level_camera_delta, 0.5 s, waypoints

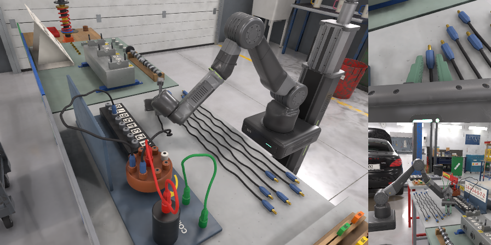R -93 568 947, -23 54 81, 96 0 27, 23. Base. Camera 590, 4 57 82, 100 -6 0

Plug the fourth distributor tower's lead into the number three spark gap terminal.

R498506509500500500477 B500500500
